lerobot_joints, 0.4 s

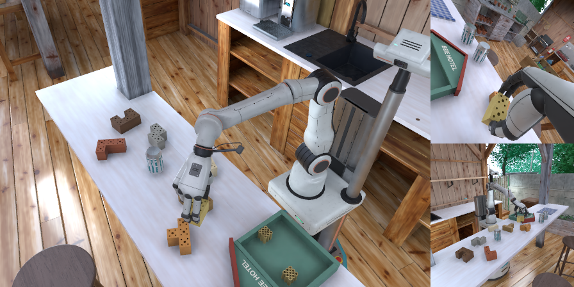R joints 12 1 101 15 64 -78, 606 -6 150, 1 -1 -100, 82 57 0, 73, tips 22 19 177, 34 113 178, 9 113 178, -14 60 80, -31 59 72. Torso joints 514. Base. Camera 968 629 1133, -41 -61 -69, -84 55 1
{"j1.pos": 12.3, "j2.pos": 0.8, "j3.pos": 101.0, "j4.pos": 14.7, "j5.pos": 64.1, "j6.pos": -78.0, "grip.pos": 53, "thumb_x.pos": 21.6, "thumb_y.pos": 19.3, "thumb_z.pos": 176.7, "index_x.pos": 33.5, "index_y.pos": 113.0, "index_z.pos": 178.1, "middle_x.pos": 8.9, "middle_y.pos": 113.2, "middle_z.pos": 177.9, "ring_x.pos": -13.9, "ring_y.pos": 59.7, "ring_z.pos": 79.7, "little_x.pos": -30.9, "little_y.pos": 59.2, "little_z.pos": 72.2, "t1.pos": 513.9, "forward.pos": 0.0, "left.pos": 0.0, "turn_left.pos": 0.0}

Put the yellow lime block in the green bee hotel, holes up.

{"j1.pos": -0.9, "j2.pos": -10.4, "j3.pos": 112.5, "j4.pos": 7.8, "j5.pos": 53.0, "j6.pos": -51.4, "grip.pos": 42, "thumb_x.pos": 23.5, "thumb_y.pos": 53.1, "thumb_z.pos": 170.6, "index_x.pos": 32.7, "index_y.pos": 95.3, "index_z.pos": 176.0, "middle_x.pos": 8.6, "middle_y.pos": 95.6, "middle_z.pos": 173.9, "ring_x.pos": -14.1, "ring_y.pos": 60.4, "ring_z.pos": 79.3, "little_x.pos": -30.4, "little_y.pos": 59.3, "little_z.pos": 71.7, "t1.pos": 513.9, "forward.pos": 0.1, "left.pos": 0.1, "turn_left.pos": 0.0}
